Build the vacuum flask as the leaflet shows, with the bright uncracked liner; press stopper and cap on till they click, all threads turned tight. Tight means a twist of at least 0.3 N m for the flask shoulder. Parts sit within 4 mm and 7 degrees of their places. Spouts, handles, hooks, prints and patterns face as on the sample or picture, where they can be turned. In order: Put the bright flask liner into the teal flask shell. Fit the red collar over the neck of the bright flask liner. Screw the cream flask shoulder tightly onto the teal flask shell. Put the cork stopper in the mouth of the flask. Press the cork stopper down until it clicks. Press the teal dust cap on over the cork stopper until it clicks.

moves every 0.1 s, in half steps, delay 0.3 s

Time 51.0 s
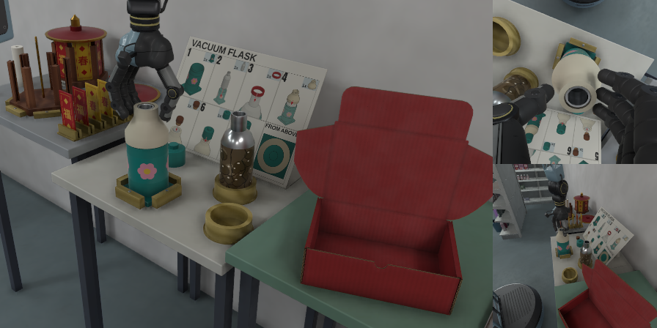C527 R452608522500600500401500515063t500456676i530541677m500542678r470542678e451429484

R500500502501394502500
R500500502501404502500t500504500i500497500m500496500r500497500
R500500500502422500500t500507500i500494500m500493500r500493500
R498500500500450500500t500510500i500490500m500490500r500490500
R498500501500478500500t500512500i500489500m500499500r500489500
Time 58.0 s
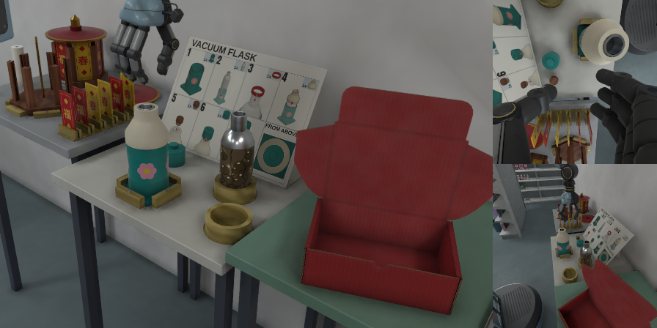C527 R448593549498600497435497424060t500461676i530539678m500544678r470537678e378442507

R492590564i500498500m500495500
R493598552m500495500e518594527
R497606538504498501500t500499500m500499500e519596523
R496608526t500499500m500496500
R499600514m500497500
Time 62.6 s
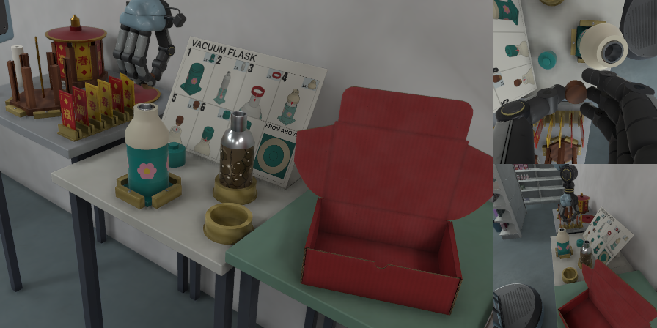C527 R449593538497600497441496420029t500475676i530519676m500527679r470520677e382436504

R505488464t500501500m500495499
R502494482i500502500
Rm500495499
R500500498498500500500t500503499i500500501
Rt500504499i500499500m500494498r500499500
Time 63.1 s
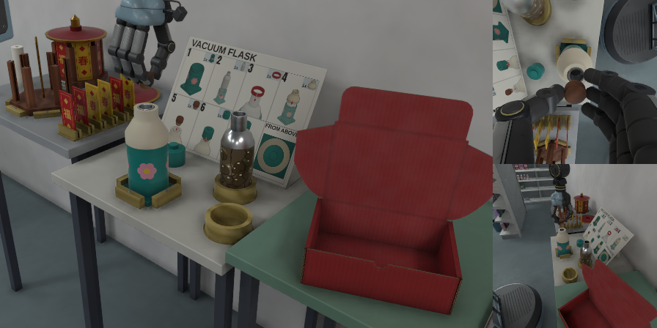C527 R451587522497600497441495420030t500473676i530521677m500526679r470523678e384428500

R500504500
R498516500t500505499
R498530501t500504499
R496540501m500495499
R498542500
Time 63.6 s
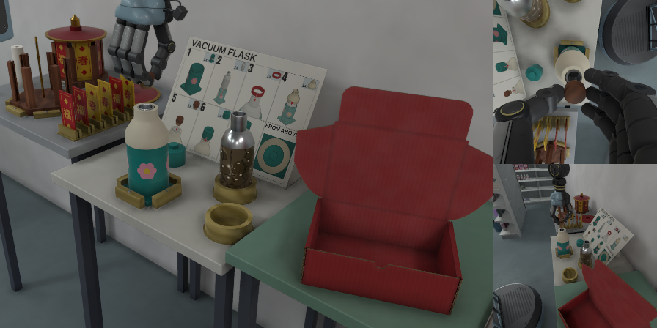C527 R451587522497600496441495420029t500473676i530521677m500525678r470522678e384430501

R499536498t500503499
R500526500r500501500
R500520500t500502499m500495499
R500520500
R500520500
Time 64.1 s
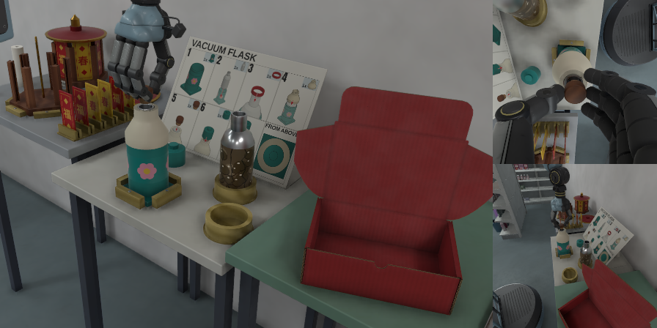C527 R451596522497600495441495420029t500473676i530521677m500526679r470522677e387435504

R500518500t500504499m500494498r500499500
R500510500t500506499i500499500
Rt500506498r500498500
hold
hold
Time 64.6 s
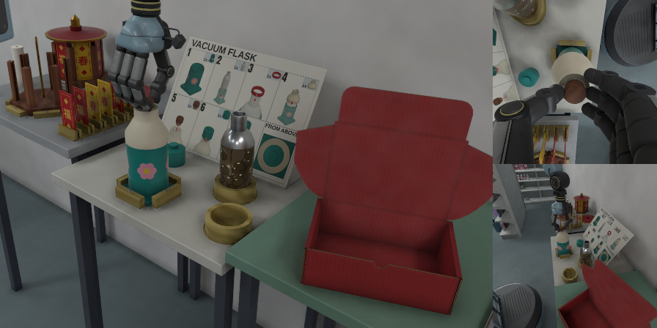C527 R451601522497600496441495420030t500473676i530521677m500526679r470523678e388438506

Rt500502500m500497500r500501500
Rt500499500m500499500r500501500
Ri500501500m500501500
R500498500t500499500i500502500r500502500
R500486500t500499500m500501500
R500472500502500499500i500500501m500498500r500499501
R500468500i500495501r500495501
R500472500502500499500i500492500m500498499r500491500
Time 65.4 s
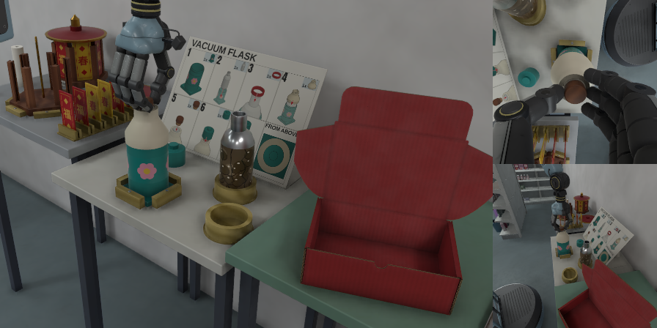C527 R451601522497600496441495420032t500472676i530522677m500527679r470523678e388438506

R502484500i500495500r500494500
Ri500495500r500494500
Rt500510497i500496498m500494498r500496498
Rt500521493i500491496m500488497r500492496
Rt500528488i500488494m500484495r500489494
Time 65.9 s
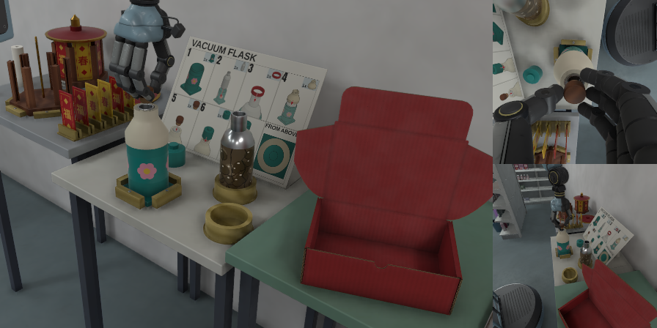C527 R451595522498600497440497420032t500471676i530516678m500526678r470516678e387433503

Rt500524489i500491496m500482494
R500508500t500521491i500493498m500475492r500493498
R500516500t500517493m500471491
R500520500t500516494i500498500m500470491
R500518500i500499500m500469491r500498500
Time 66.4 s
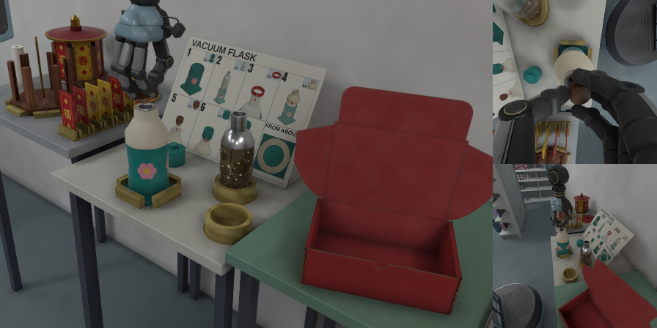C527 R451595522498600497441497420027t500482672i530504673m500532679r470504673e387433503

R500518498
R500518498
R500512498t500518493i500498500m500469490r500499500
R500504500
hold
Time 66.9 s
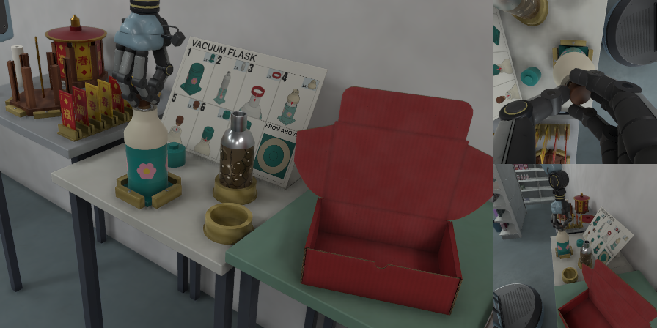C527 R451600522498600497440497420027t500481673i530501673m500531680r470501673e389436505

hold
Rt500520491m500468489r500498499
Rt500515494i500499500m500477493r500499500
Rt500505498i500499500m500492498
Rt500499500i500501500m500500501r500501500
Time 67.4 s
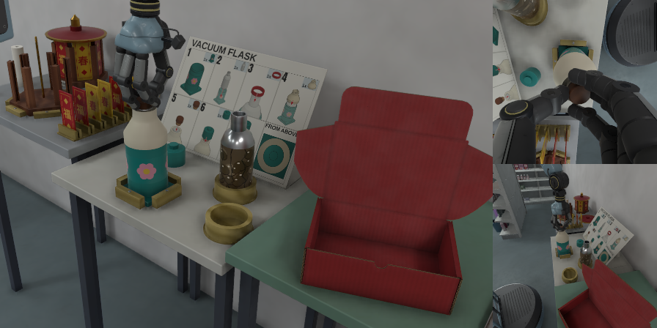C527 R451601522498600497441496420026t500481674i530499673m500531680r470500673e389437505

Rm500501500r500502500
Ri500502500r500503500
Rt500500499i500502500m500501499
Rt500498500i500504501m500503500r500504501
Rt500492500i500512502m500505499r500512502
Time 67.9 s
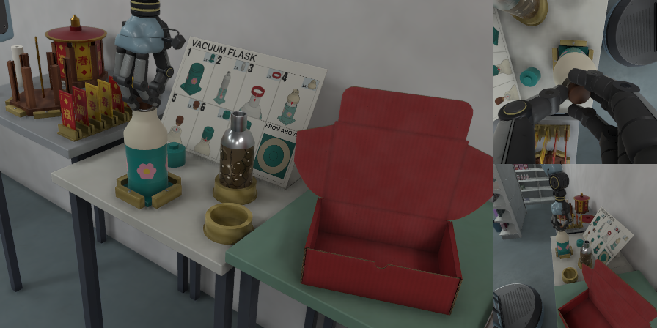C527 R451601522498600497441496420031t500479675i530500673m500532680r470500672e389437505

Rt500487501i500522504m500506499r500521504
Rt500484501i500522504r500523504
Rt500490501i500519503m500502499r500518503
R500500500t500497501i500512502m500499500r500511502
R500498500t500502500m500497499r500506501
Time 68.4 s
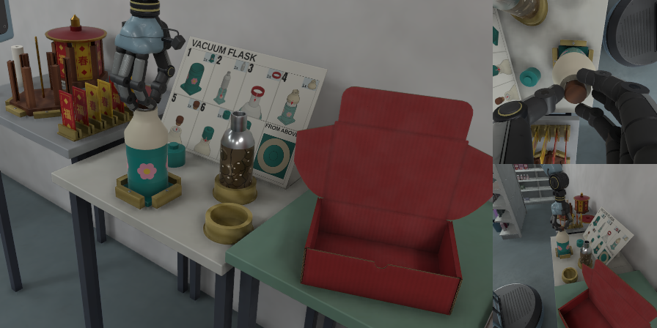C527 R451601522498600497441497420048t500467675i530519676m500538679r470520676e389437505

R500486500t500503500
R500472500i500502500m500497500
R500468500t500502500m500497500e482482489
R500472498m500497500
R500484500m500497500
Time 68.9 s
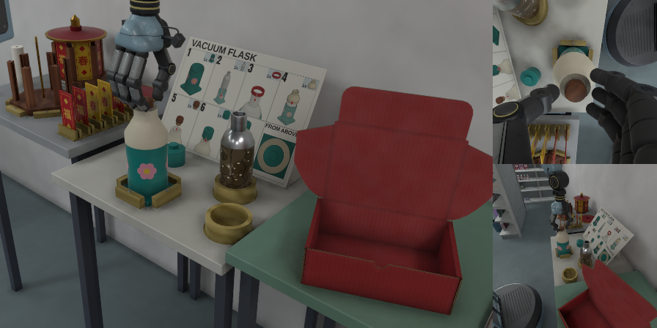C527 R451599522498600497441497420048t500465676i530530678m500536678r470531678e389436505

R500494500m500497500
hold
Rt500502500i500498500r500499500
Rt500505500i500495500m500496500r500495500
Rt500509500i500492500m500492500r500492500
Rt500511500i500490500m500490500r500489500
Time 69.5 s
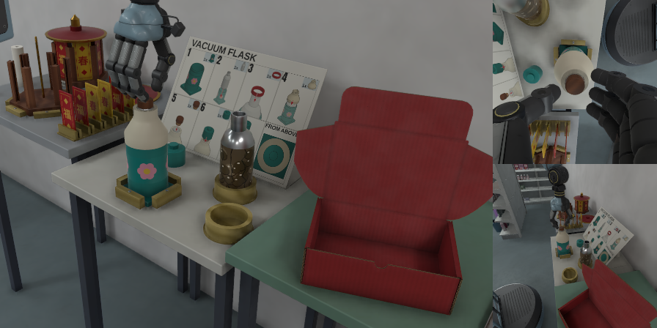C527 R451595522498600497441497420042t500467676i530531678m500532678r470531678e386433503

Rt500512500i500489500m500489500r500488500
Rt500511500i500489500m500488500r500489500
Rt500504498i500498499m500498499r500498499
Rt500512496i500494498m500493498r500494498
Rt500502500i500498500m500498500r500498500
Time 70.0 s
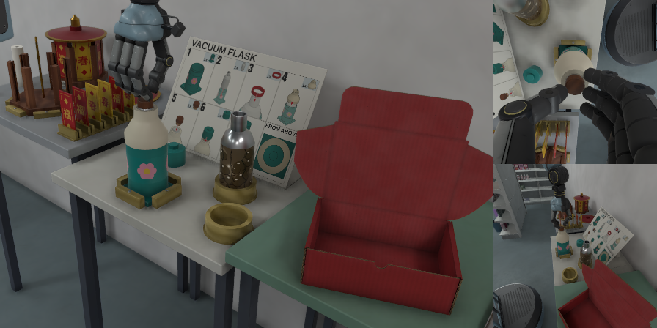C527 R451595522498600497441497420015t500480676i530518678m500519678r470517678e386433503

Rt500503499i500498500m500498500r500498500
Rt500511495i500494498m500493498r500494498
Rt500499502i500499501m500499501r500500501
Rt500502500i500498500m500498500r500498500
Rt500508497i500495499m500494498r500495499
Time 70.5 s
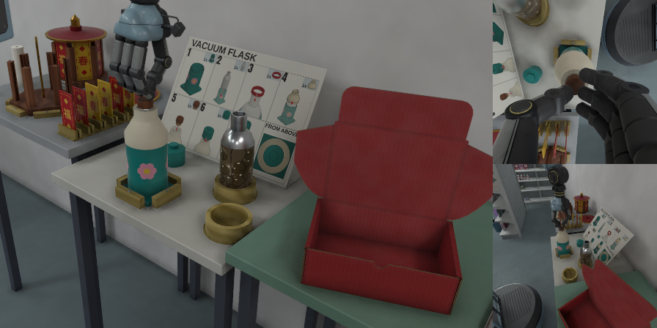C527 R451595522498600497441497420002t500488673i530513677m500513677r470512677e386433503

Rt500496502i500501501m500501501r500501501
Ri500502501m500502501
hold
hold
R500510500r500501500
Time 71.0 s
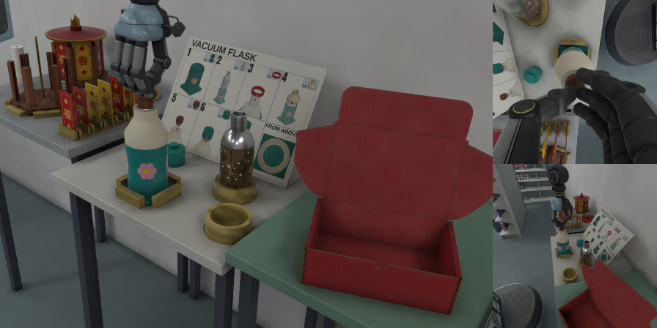C527 R451595522498600497441497420000t500490674i530511677m500512678r470510677e386433503

R500518500
R500522500
R500522500
R500524500
R500530500
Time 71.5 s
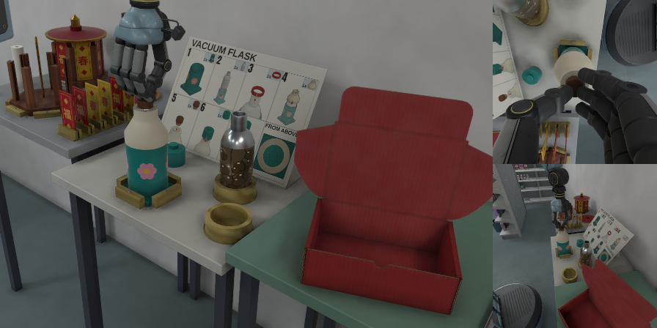C527 R451597522498600497441496420004t500485676i530513678m500513677r470513678e387434504

Rm500501502
hold
Rm500504503r500499500
Rt500502499i500498499m500502501r500498499
Rt500505498i500497499m500500501r500496499
R498510500t500507498i500496499m500499501
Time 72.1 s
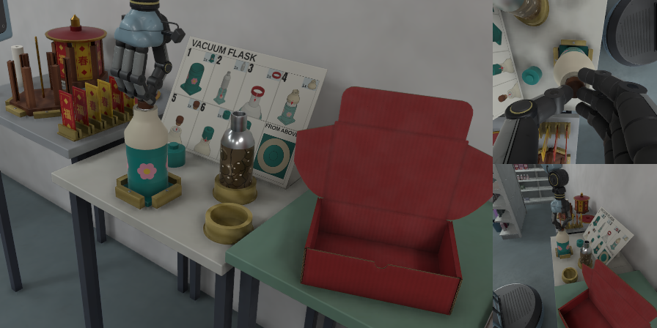C527 R451598522498600498440497420004t500485675i530513678m500513676r470512678e388435504

R498494500t500507498i500497499m500498501r500497499
R501478502t500497500i500507501m500506502r500508501
R502462507t500476502i500526502m500522502r500526502
R507450529t500467503i500533502m500527502r500533502
R513452555t500467501i500525500m500524500r500525500
R521474581t500478500i500518499m500517499r500519499
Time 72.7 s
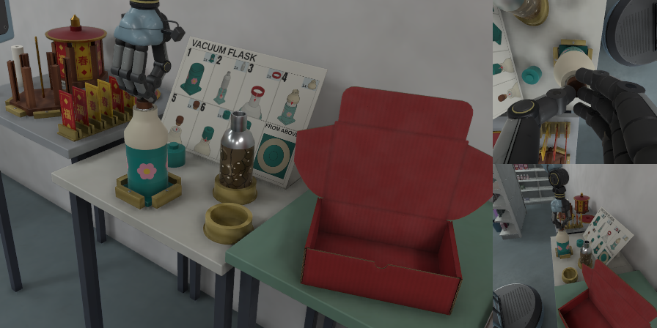C527 R451595523498600497440497420005t500488674i530513677m500516677r470513678e386432502

R526504595t500487499i500510499r500510499
R527530597e506574541
R526548593500500500500e514582543
R521566581
R518580568
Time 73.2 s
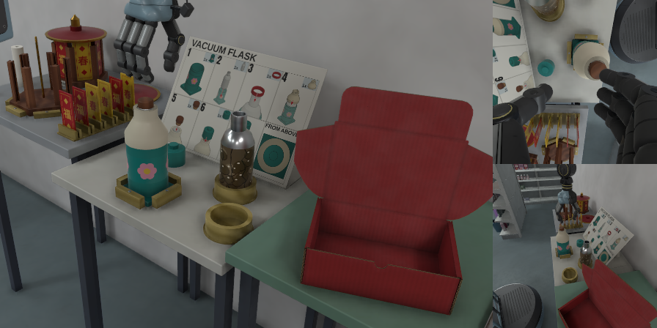C527 R455589540498600497440496420072t500451676i530547678m500547678r470547678e384440506

R514592553502500500500
R511600540
R509604529
R505604520
R503594511e519574515
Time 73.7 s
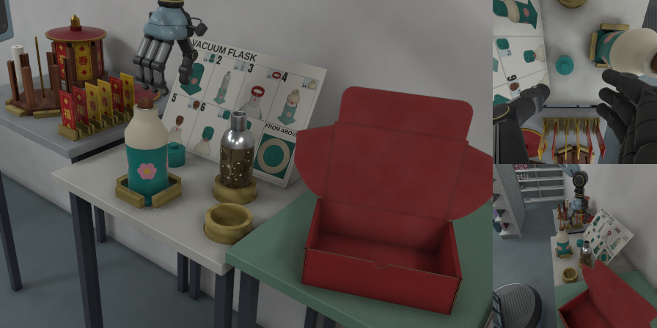C527 R460607558497600495441495420075t500449676i530548678m500548678r470548678e391462516

R501580504e514564512
R502558500
R500538500
R500520498
hold
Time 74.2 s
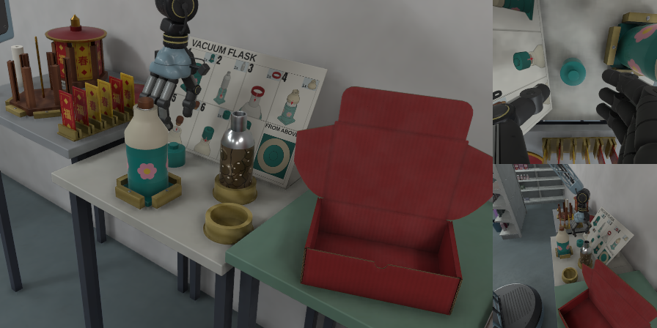C527 R461631562497600496441495420075t500449676i530548678m500548678r470548678e395480519

hold
hold
R500518500
R500536500
R500548498
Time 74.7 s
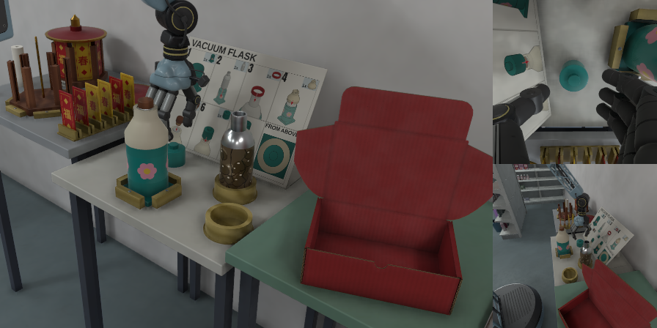C527 R461634562498600497441496420075t500449676i530548678m500548678r470548678e396482520

R500548500
R500546498
R500544500t500502500i500498500m500498500r500498500
R502538500t500505500i500495500m500495500r500495500
R500532500t500509500i500491500m500491500r500491500
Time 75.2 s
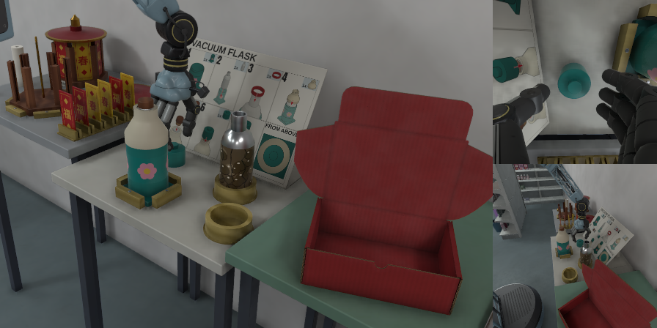C527 R461644562497600496441496420075t500449676i530548678m500548678r470548678e398490520

R500518500t500511500i500489500m500489500r500489500
Rt500512500i500489500m500489500r500488500
Rt500512500i500488500m500488500r500488500
Rt500499500i500488500m500501500r500488500
Ri500488500r500489500
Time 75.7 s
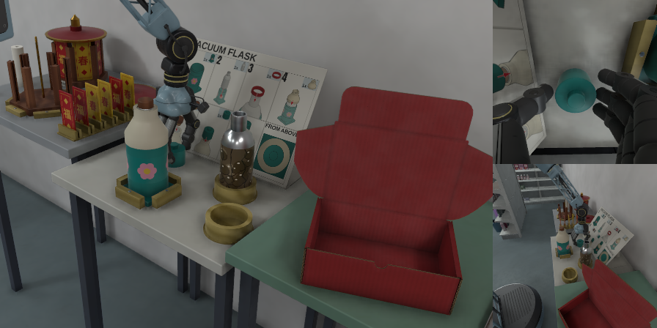C527 R461651562498600496441496420060t500456676i530540678m500540678r470540678e400496520

Rt500507498i500499499m500495499r500499499
Rt500521495i500497498m500488498r500496498
Rt500532490i500492496m500483496r500491496
Rt500532489i500489496m500480495r500486495
Ri500488496m500477495r500485495
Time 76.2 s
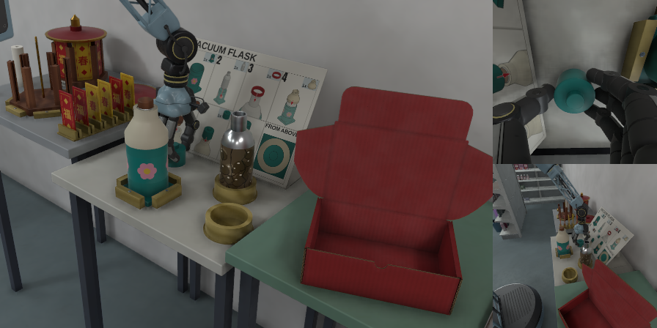C527 R461651562498600497441496420056t500460676i530526678m500539678r470527678e400495520

R500498500t500529490
R500484500
R500462500
R500434500e484448498
R500412500e476434496
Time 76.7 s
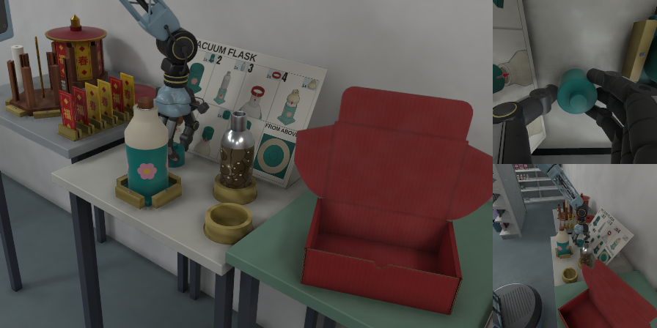C527 R461651562498600497441496420052t500465675i530525677m500540678r470527678e400495520

R498398500
R500390498
R498388493
R497388489
R497390481
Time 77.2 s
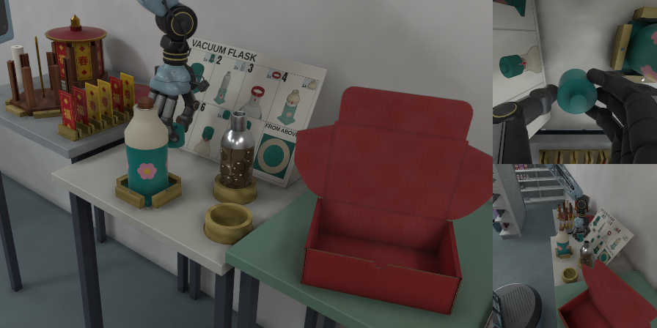C527 R461632562498600497441496420052t500465675i530525677m500540678r470527678e395477519

R494394474e471418476
R491398461e468416471
R486406449e469416468
R480420429
R479434417
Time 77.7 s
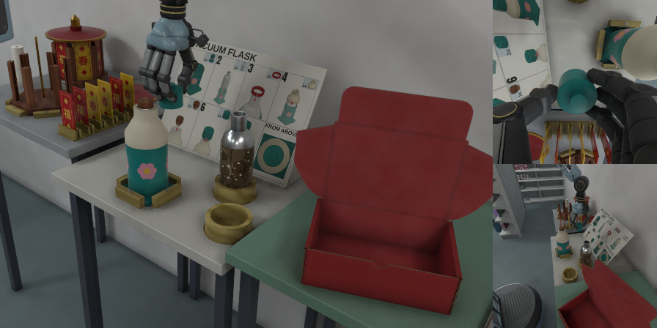C527 R460604557498600497441497420052t500465675i530525677m500540678r470527677e388454513

R476452405
R475466401
R477482408
R480492421
R486506447
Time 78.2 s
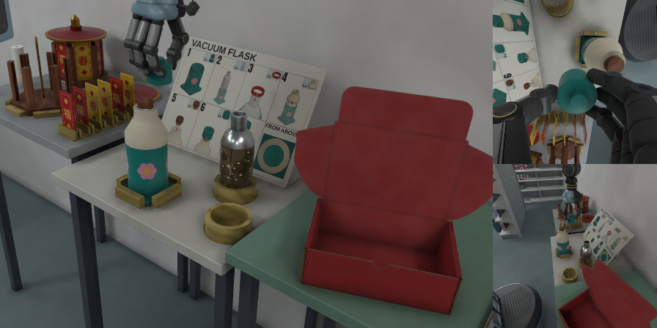C527 R454586537498600498441497420052t500465675i530525677m500540678r470527677e383433502

R493512469
R497512487e497510505
hold
hold
hold
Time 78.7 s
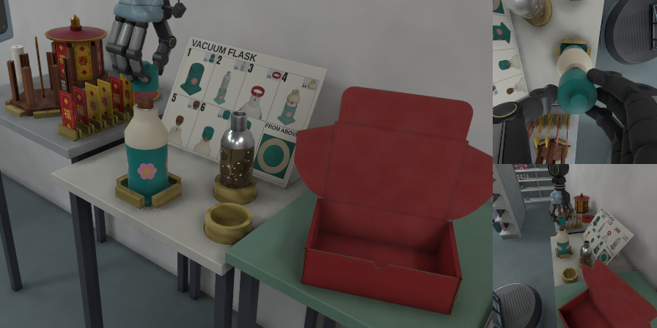C527 R451586523498600497441496420052t500465675i530525677m500540678r470527677e384427499

R501518502
R501534502
R501542502
R501538502
R500538498t500528491m500476494
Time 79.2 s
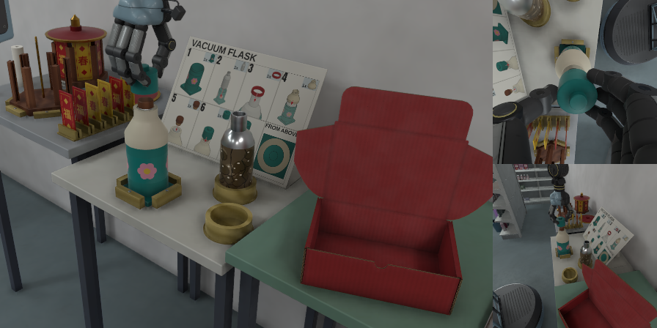C527 R451589522498600497441496420052t500465675i530525677m500540678r470527677e384430501

R502538500
R502536500
R500532500
R500524500
R500520500
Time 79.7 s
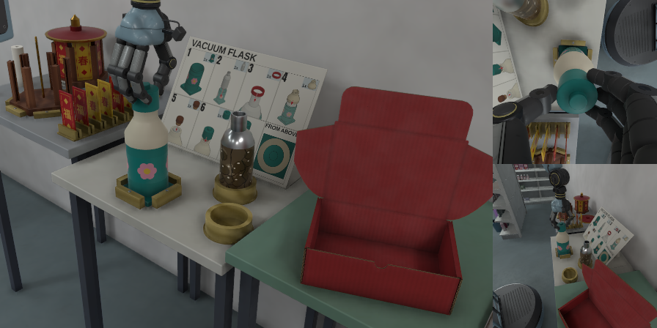C527 R451598523498600496441496420052t500464675i530525677m500540678r470527678e387436504

R500526498
R500530500t500531490i500489497m500479496r500486496
hold
R499528498
hold
